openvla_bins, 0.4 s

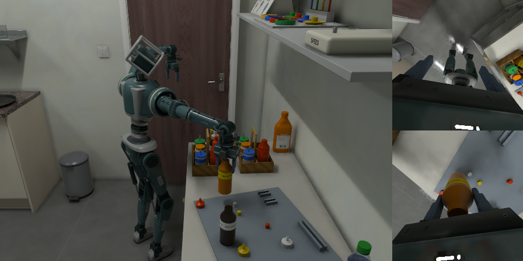R 141 183 1475, 0 91 41, 89 18 -41, 66. L -171 -376 2234, 1 91 41, 61 32 -73, 110. Base. Camera 982, -1 -91 -41

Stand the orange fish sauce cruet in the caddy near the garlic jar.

127 128 127 128 128 128 146 128 128 128 128 128 128 255 128 128 128
